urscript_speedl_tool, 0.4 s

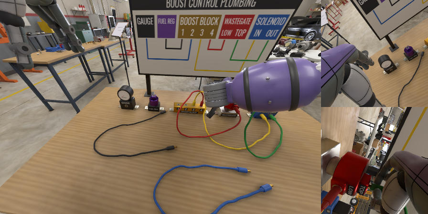R 344 242 394, 96 29 6, -6 -2 100, 0, tips 14 40 105, 18 62 108, 6 45 62, -10 43 56. L -202 48 229, 0 100 0, -10 0 -100, 96, tips 15 12 123, 21 -106 124, 4 -106 125, -13 -107 122. Base. Camera 1228, 0 63 78, 100 0 0

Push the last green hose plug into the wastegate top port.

speedl(in_tool([-0.016, 0.000, -0.005, 0.00, 0.00, 0.00]), a=5) # right
rq_move(255) # right
set_thumb([0.000, 0.000, 0.000]) # right
set_index([0.000, 0.000, 0.000]) # right
set_middle([0.000, 0.000, 0.000]) # right
set_ring([0.000, 0.000, 0.000]) # right
speedl(in_tool([0.000, 0.000, 0.000, 0.00, 0.00, 0.00]), a=5) # left
rq_move(0) # left
set_thumb([0.000, 0.000, 0.000]) # left
set_index([0.000, 0.000, 0.000]) # left
set_middle([0.000, 0.000, 0.000]) # left
set_ring([0.000, 0.000, 0.000]) # left
set_base([0.000, 0.000, 0.000])
